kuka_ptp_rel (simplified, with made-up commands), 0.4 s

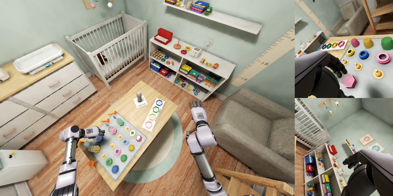R joints -25 12 128 -25 -43 17, 408 -370 1163, 42 -38 -82, 89 2 45, 96, tips 15 -12 123, 26 105 124, 5 106 125, -16 106 122, -40 102 103. L joints 9 25 77 62 -86 -89, 418 354 950, 0 0 -100, -15 99 0, 51, tips 15 -14 124, 23 -80 125, 5 -80 125, -11 -40 66, -27 -38 60. Torso joints 784. Base. Camera 224 -13 1800, 48 -9 -87, -19 -98 0

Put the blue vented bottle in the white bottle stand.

R: PTP_REL {A1 -0.02, A2 0.07, A3 0.01, A4 0.00, A5 -0.01, A6 0.06}
L: PTP_REL {A1 5.13, A2 2.64, A3 -12.01, A4 2.15, A5 0.16, A6 -7.76}
L: GRIP(51.7)
